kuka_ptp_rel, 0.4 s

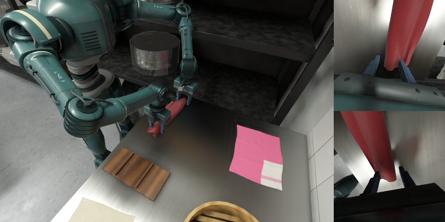R joints 73 24 -102 100 -109 75 0, 393 -59 889, -1 0 -100, 98 -18 -1, 52. L joints 84 38 -115 99 81 -64 144, 433 176 889, -2 1 -100, -98 17 2, 52. Torso joints 499. Base. Camera 646 -554 1522, -28 67 -69, 91 41 3

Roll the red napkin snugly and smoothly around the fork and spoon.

R: PTP_REL {A1 -1.56, A2 -0.64, A3 -0.75, A4 -2.02, A5 -1.19, A6 -1.45, A7 -0.67}
L: PTP_REL {A1 -2.07, A2 -0.97, A3 -0.23, A4 -2.17, A5 -1.01, A6 1.38, A7 -0.42}
